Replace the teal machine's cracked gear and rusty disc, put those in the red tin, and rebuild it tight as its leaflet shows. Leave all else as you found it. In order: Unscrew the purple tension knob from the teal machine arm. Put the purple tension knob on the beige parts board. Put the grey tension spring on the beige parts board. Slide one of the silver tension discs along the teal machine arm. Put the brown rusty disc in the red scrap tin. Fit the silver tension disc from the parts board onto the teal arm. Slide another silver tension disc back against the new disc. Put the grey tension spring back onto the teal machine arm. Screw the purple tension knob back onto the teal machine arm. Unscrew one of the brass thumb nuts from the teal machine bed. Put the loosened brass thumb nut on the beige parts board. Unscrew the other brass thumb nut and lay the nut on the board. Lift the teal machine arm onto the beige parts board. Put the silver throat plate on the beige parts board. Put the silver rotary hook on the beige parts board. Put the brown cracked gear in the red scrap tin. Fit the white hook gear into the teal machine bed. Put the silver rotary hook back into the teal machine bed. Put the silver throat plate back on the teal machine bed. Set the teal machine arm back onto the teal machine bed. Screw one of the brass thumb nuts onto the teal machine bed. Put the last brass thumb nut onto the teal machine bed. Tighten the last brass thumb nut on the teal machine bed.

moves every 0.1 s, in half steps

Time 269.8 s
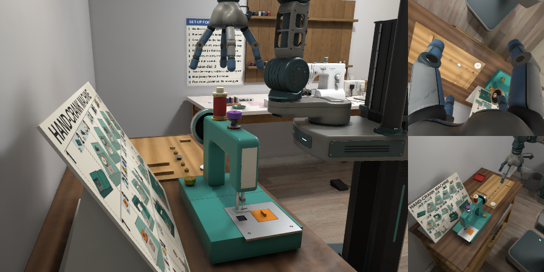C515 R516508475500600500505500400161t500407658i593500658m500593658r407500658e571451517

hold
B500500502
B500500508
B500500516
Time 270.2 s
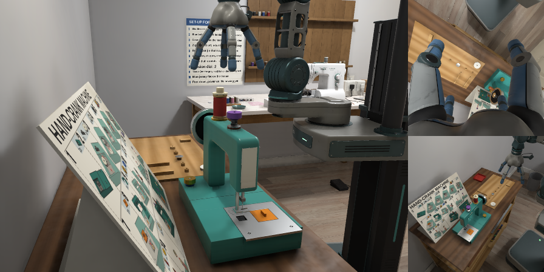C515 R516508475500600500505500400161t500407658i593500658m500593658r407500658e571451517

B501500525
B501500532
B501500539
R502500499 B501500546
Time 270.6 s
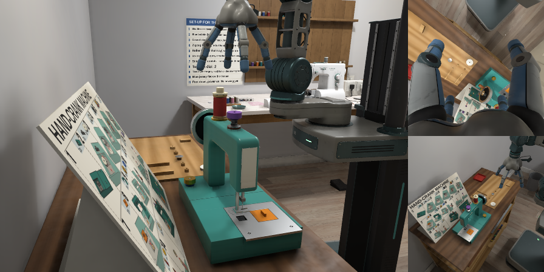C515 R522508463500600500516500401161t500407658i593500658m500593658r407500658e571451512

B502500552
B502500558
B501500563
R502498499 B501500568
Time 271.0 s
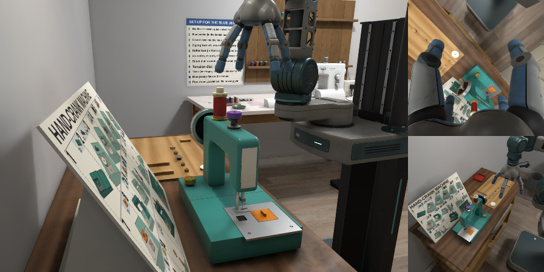C515 R533508445500600500534500406161t500407658i593500658m500593658r407500658e573451503

B502500572
B503500576
R500500500 B502500580
B502500582
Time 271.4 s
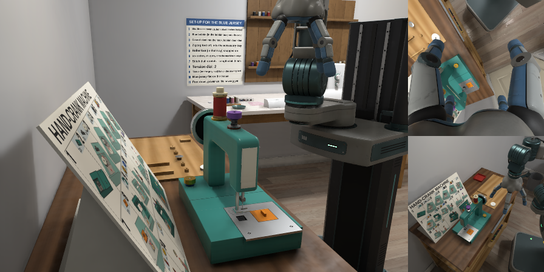C515 R553508426500600500555500416161t500407658i593500658m500593658r407500658e578451491

B502500583
B502500583
B502500584
B503500583
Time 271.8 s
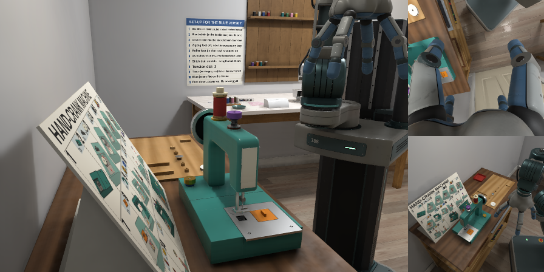C515 R578508411500600500574500433161t500407658i593500658m500593658r407500658e586451480

B503500581
B502500579
B502500576
B502500572
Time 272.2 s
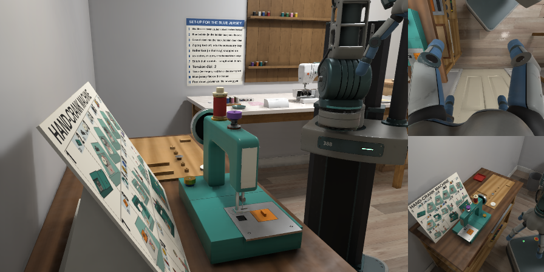C515 R604507403500600500588500452161t500407658i593500658m500593658r407500658e596451472

B502500567
B501500562
B501500556
R498500501 B502500549
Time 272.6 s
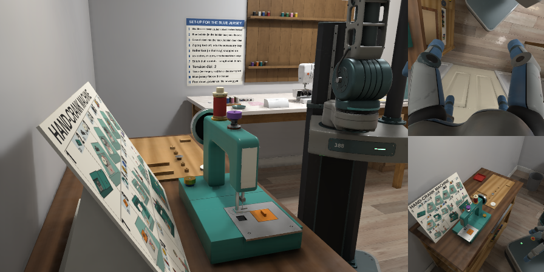C515 R625507401500600500595500469161t500407658i593500658m500593658r407500658e605451468

B502500543
B501500536
B500500529
B500500521
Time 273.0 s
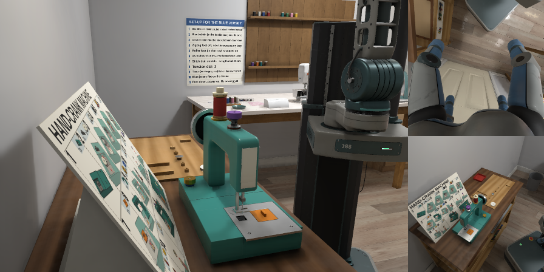C515 R636508402500600500598500478161t500407658i593500658m500593658r407500658e611451466

R497500500 B501500513
B501500505
B509500501
B523500499
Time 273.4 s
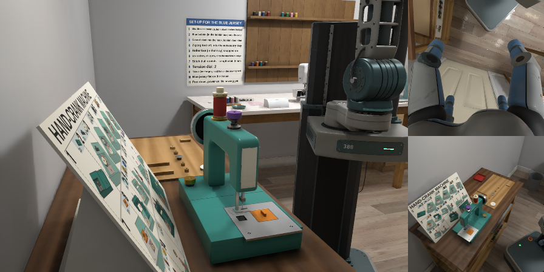C515 R639507401500600500598500480161t500407658i593500658m500593658r407500658e611451464

B538500500
B544500500
B541500500
B530500500
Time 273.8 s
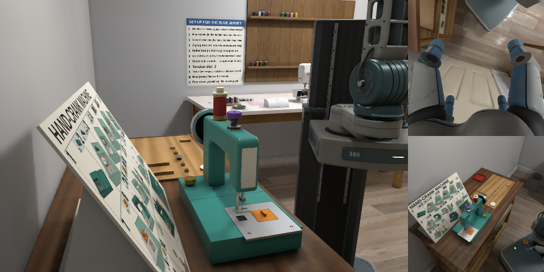C515 R635508383500600500598500480161t500407658i593500658m500593658r407500658e608451447

B514500500
B503500496
B500500487
B500500477
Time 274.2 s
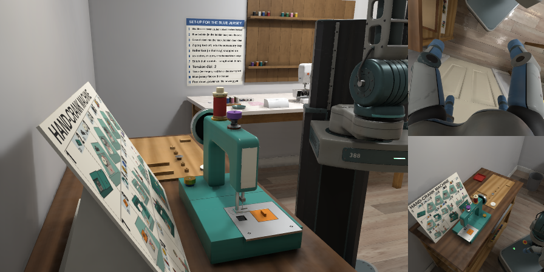C515 R632507380500600500598500478161t500407658i593500658m500593658r407500658e607451444

R496502495 B500500467
B501500459
B501500452
B501500446
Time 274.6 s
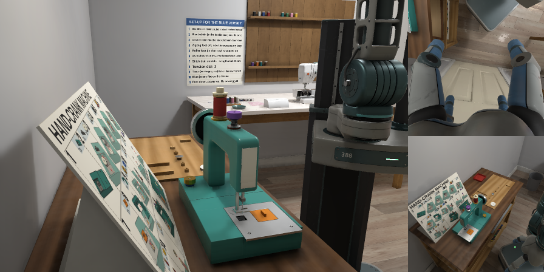C515 R619508378500600500595500468161t500407658i593500658m500593658r407500658e600451445

R498500501 B501500439
B502500433
B502500429
B502500425
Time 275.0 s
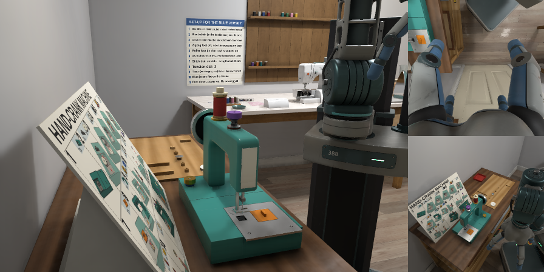C515 R592508380500600500585500447161t500407658i593500658m500593658r407500658e590451448

B502500422
B502500419
B502500418
B502500418
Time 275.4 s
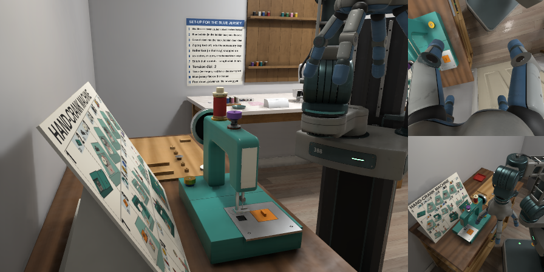C515 R564508389500600500570500428161t500407658i593500658m500593658r407500658e579451455

B502500419
B502500421
B502500425
B502500429
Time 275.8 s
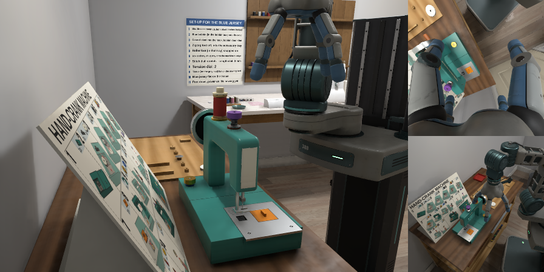C515 R542508401500600500553500415161t500407658i593500658m500593658r407500658e570451464

B502500434
B502500440
B501500447
B501500454
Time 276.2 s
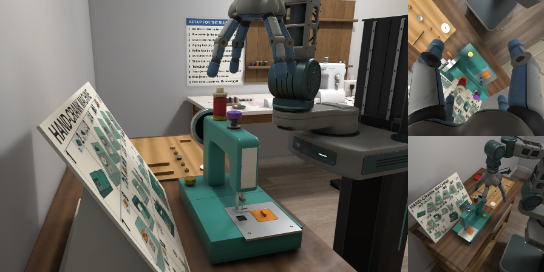C515 R524508417500600500535500406161t500407658i593500658m500593658r407500658e565451473

B501500462
B501500470
R502498499 B501500479
B500500489
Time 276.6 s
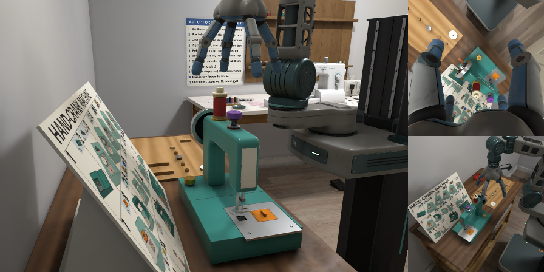C515 R518508425500600500527500404161t500407658i593500658m500593658r407500658e563451478

B503500497
R502500499 B513500500
B524500500
B528500500
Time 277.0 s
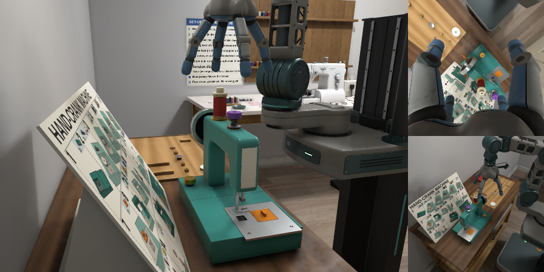C515 R513507424500600500527500404161t500407658i593500658m500593658r407500658e558451476

B521500500
hold
hold
hold
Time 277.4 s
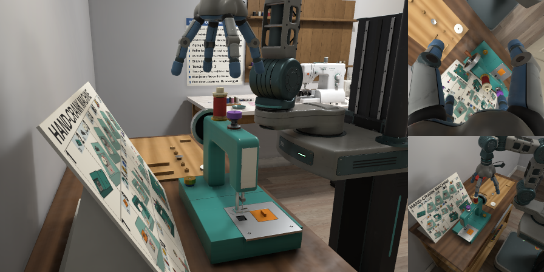C515 R508508422500600500527500404161t500407658i593500658m500593658r407500658e552451475

hold
hold
R501490502e500490500
R500474500e500474500
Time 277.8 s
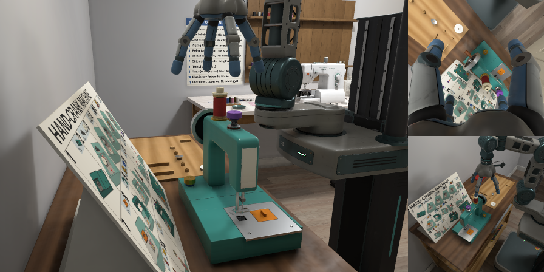C515 R508507422500600500527500404161t500407658i593500658m500593658r407500658e552451475

R500460500e500460500
R500456500e500456500
R500464500e500464500
R500482500e500480500
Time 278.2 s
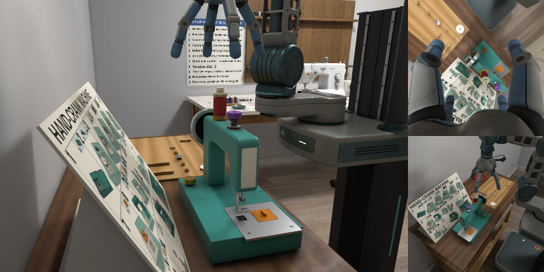C515 R508498422500600500527500404161t500407658i593500658m500593658r407500658e552443475

hold
hold
hold
hold
R506502482500512500500t500509500i491500500m500491500r509500500e520500483
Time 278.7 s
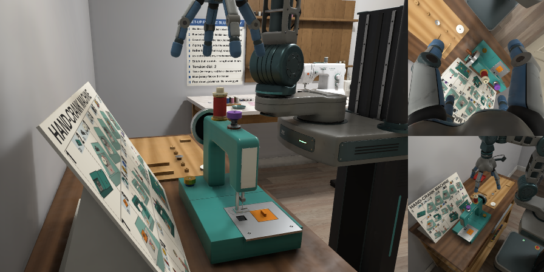C515 R508498422500600500526500403161t500407658i593500658m500593658r407500658e552442475

R513506463500526500500t500512500i488500500m500488500r512500500e540500464
R526510438500542500500t500511500i489500500m500489500r511500500e535500452
R534510422501554502500t500511499i490500499m500490499r510500499e518498443
R531510413501562502500t500511500i489500500m500489500r511500500
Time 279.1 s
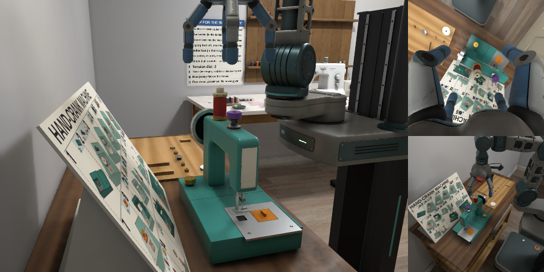C515 R513501408501600500493500400137t500423658i579500658m500579658r421500658e558442465

R533518409501564502500t500511500i489500500m500489500r511500500
R529524413498560501500t500512500i489500500m500489500r511500500
R519528424498554501500t500511500i489500500m500489500r511500500
R499538443498534501500t500511500i489500500m500489500r511500500
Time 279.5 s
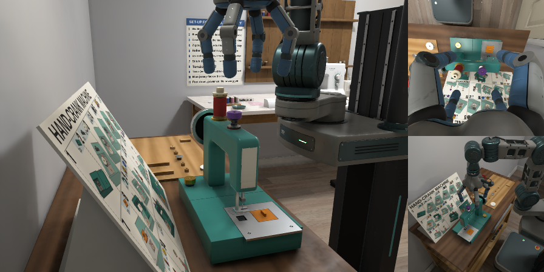C515 R518506391500600501453501412110t500437658i566500658m500566658r434500658e558442452

R482548460t500512500i489500500m500489500r511500500
R475546477t500512500i489500500m500489500r511500500
R477538485t500512500i489500500m500489500r512500500
R486522493t500512500i488500500m500488500r512500500
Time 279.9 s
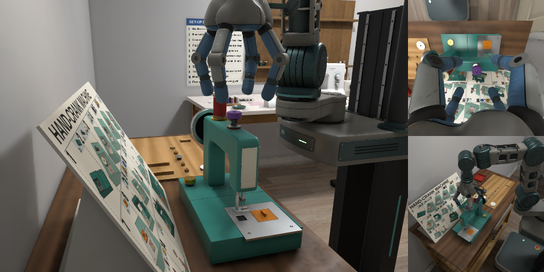C515 R513515386500600501451500413083t500452658i553500658m500553658r447500658e554443445

Rt500505500i488500500m500488500r512500500
Rt500505500i494500500m500494500r506500500
Ri494500500m500494500r506500500
R500502500t500504499i496500499m500496499r504500499
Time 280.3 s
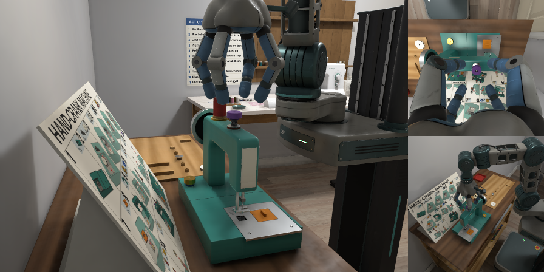C515 R513516386500600500451500413067t500458658i544500658m500544658r456500658e554443445

R500510500t500505500i494500500m500494500r505500500
R500518500t500505500i494500500m500494500r506500500
R500528500t500504500i495500500m500495500r505500500
R500532500t500505500i494500500m500494500r506500500
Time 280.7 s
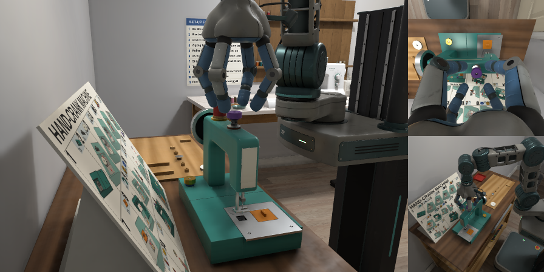C515 R513520386500600500451500413055t500463657i538500658m500538658r462500658e553443445

R500528500t500504500i494500500m500494500r506500500
R504520502t500504499i493500498m500493498r507500498
R525512508t500502500i497500500m500498500r503500500
R539504509
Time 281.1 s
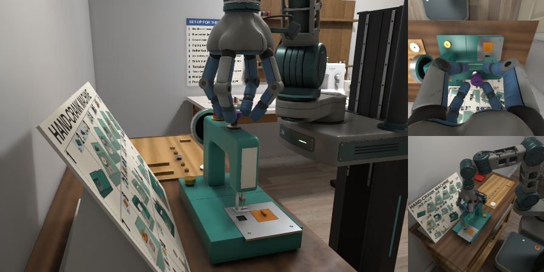C515 R515524386500600500451500413045t500468657i532500657m500532657r468500657e554443445

R517498480i501500501r499500501
R478498453
R446502470
R441502513r504500499
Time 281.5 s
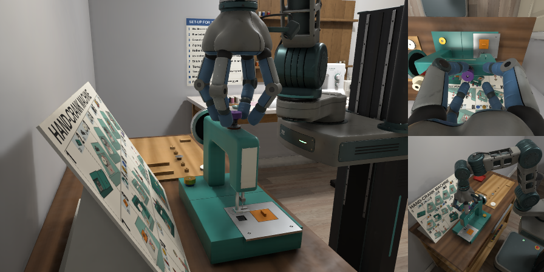C515 R513524381500600501451501413048t500466658i532500658m500533658r466500658e552444440

R470498554
R510498562r501500500
R551500530i497500499
R559498487i495500499
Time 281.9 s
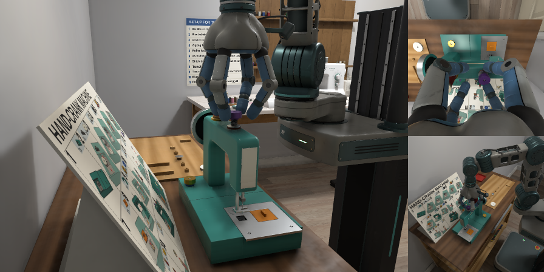C515 R513524390499600499451499413049t500468658i534500658m500535658r468500658e554443448

R530502449i498500499m500497499
R487502438m500493498
R448500473m500497499r501500499
R439502515m500499500r504500498
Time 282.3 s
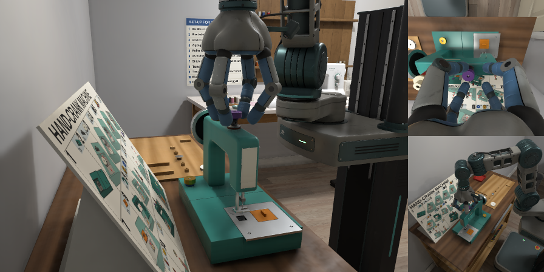C515 R513524381500600501451501413047t500466658i532500657m500532657r466500658e551444440

R471498553r501500499
R513498562
R551500530
R559498487
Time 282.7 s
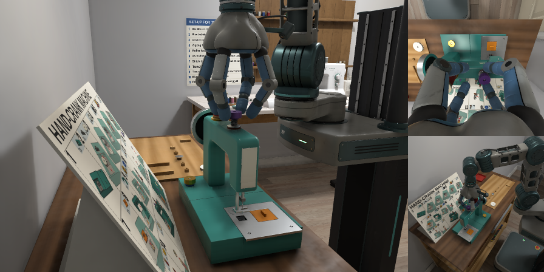C515 R514524390499600499450499413051t500468658i533500657m500538659r467500657e554443448

R530502449i499500500
R488502439m500494498
R448500473m500498499
R439502515r504500499
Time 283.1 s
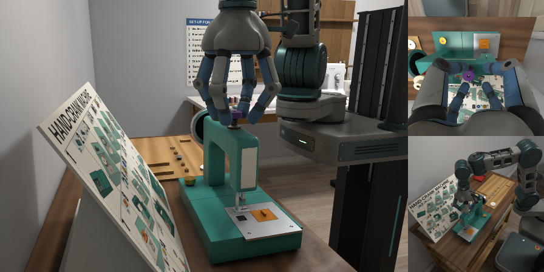C515 R513524381500600501451501413047t500466658i533500657m500532657r466500657e551444440

R471498553r502500500
R513498562r501500500
R553500529
R561498485i495500499
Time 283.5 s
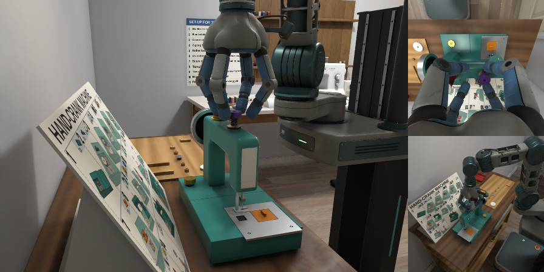C515 R514524390499600499450499413051t500468658i534500658m500537658r468500657e554443448

R531502447i498500500
R488502439m500494499
R448500473m500498500
R439502515
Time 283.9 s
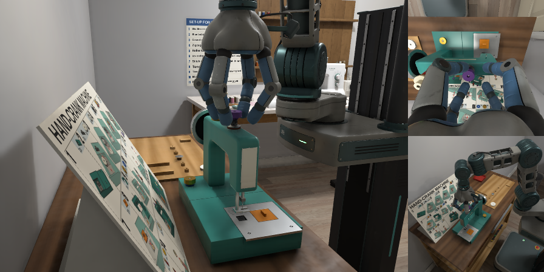C515 R511524382500600501451501413048t500465658i532500658m500532657r467500658e551444440

R471498553
R513500562
R551500530i497500499
R559498487i496500498
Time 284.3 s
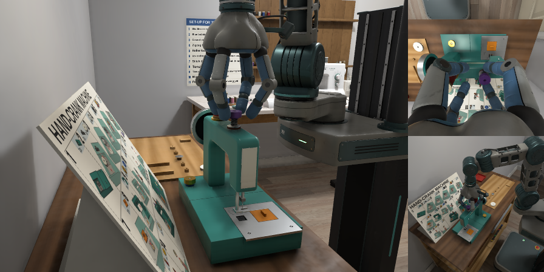C515 R513524390499600499451499413048t500468658i534500658m500535658r467500657e554443448

R531500447i499500499
R490500438m500494498
R448500473m500498499
R439502515
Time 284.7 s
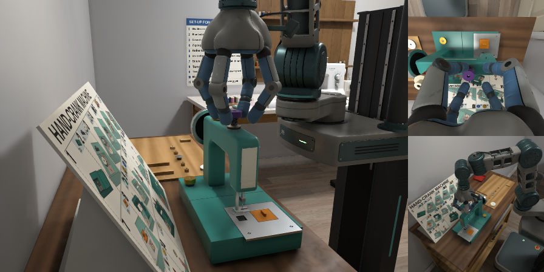C515 R511524382500600501451501413049t500465658i533500657m500532657r467500658e551444440

R471498553
R513500562
R553500529
R561498485i495500499
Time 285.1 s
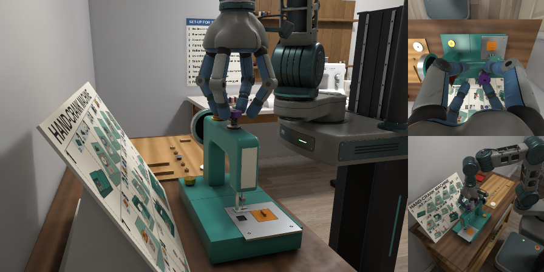C515 R513524390499600499451499413048t500468658i534500658m500535658r467500657e554443448

R531502447i498500500
R488500439m500494499
R447500471m500498500
R439502515r504500499
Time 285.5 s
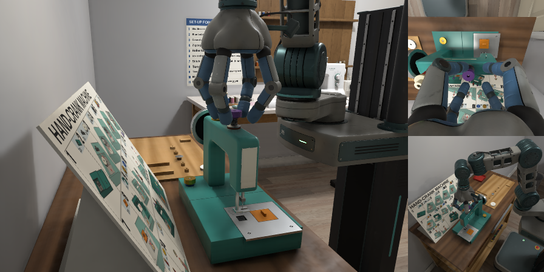C515 R511524382500600501451501413049t500464658i532500657m500532657r467500658e551444440

R471498553
R513500562e529488549
R553500529e541490530
R560500484
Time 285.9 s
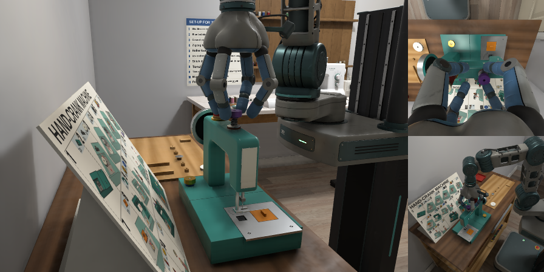C515 R513523390499600499451499413048t500468658i534500658m500535658r467500657e555443448

R530500449
R487500441
R448500473
R440502516
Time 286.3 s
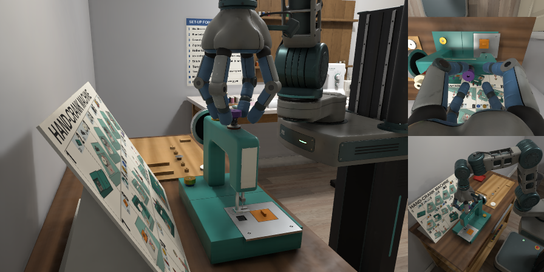C515 R511524382500600501451501413049t500465658i533500658m500533658r467500657e552444440

R471498553
R509500560
R528500521500500500500
R520500478t500494500i502500499m500506500r494500500
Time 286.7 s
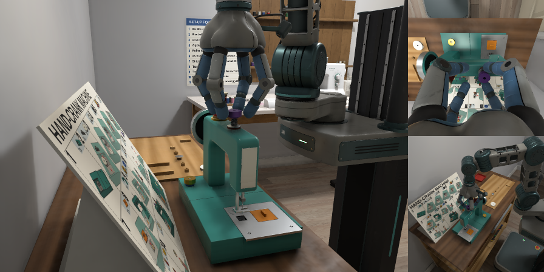C515 R512523389500600499451499413046t500468658i533500658m500532658r467500657e554443447

R510500468t500491500i508500500m500509500r491500500
Ri508500500
hold
hold
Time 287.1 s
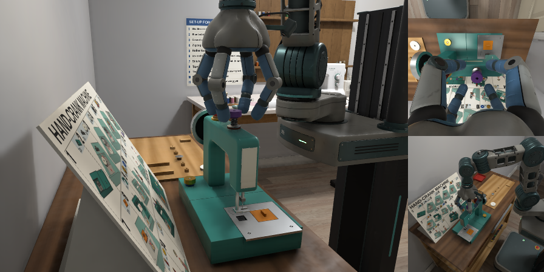C515 R513523386500600500451500413063t500459658i541500658m500541658r459500657e553443444

Rt500512500i487500500m500487500r512500500
Ri487500500m500487500r512500500
Rt500513500i487500500m500487500r512500500
Rt500513500i487500500m500487500r512500500
